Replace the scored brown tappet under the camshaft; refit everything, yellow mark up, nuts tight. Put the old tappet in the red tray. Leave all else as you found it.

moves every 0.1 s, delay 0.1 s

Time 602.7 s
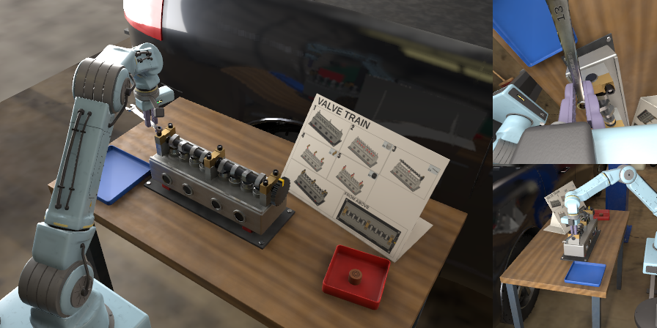C540 R429710548495600498575505566012e426632472

R520503528493518499500
R517514522494516500500
R510512512497509500500
R503505504499503500500
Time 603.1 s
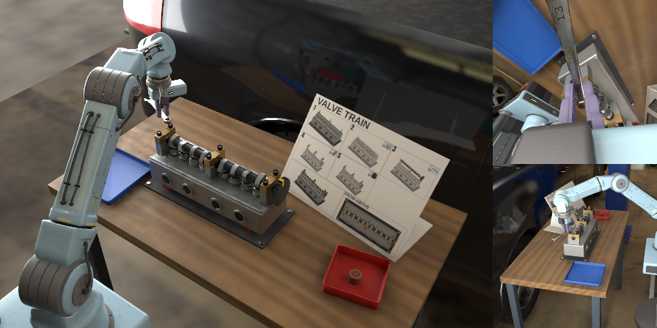C540 R437711558494599490589509545012e427645483

hold
hold
hold
hold
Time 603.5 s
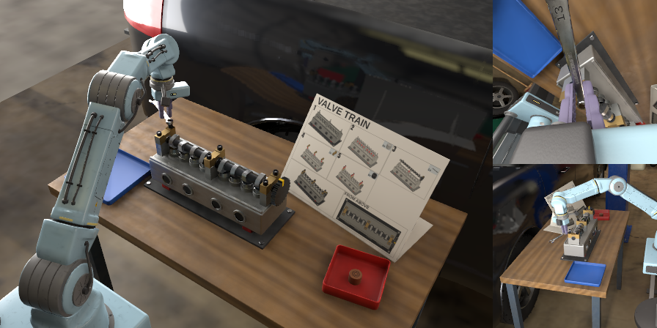C540 R437712559494599489590510543012e428647485

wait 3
R501501502
R501502503499500501500
R500503502
R500503500
